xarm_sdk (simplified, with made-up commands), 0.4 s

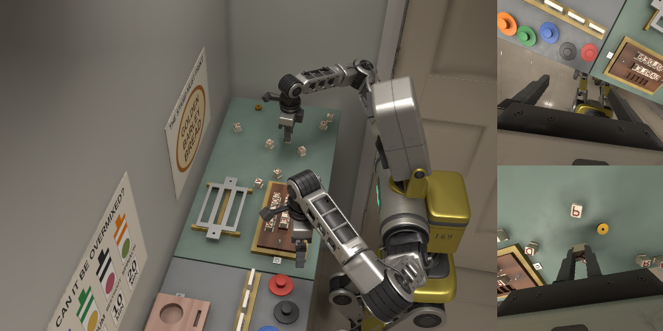R 376 -339 80, 0 -1 -100, -18 -98 1, 19. L 325 229 242, 0 0 -100, 7 -100 0, 110. Base. Camera 345 1084 1382, 8 -70 -71, -99 -10 -2
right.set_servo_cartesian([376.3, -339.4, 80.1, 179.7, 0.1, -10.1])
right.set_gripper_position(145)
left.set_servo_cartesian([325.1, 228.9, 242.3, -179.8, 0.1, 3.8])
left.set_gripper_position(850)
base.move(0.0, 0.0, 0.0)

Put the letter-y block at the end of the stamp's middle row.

right.set_servo_cartesian([375.8, -230.8, 80.0, 179.8, 0.1, 17.9])
right.set_gripper_position(0)
left.set_servo_cartesian([325.1, 229.0, 242.3, -179.9, 0.1, 3.8])
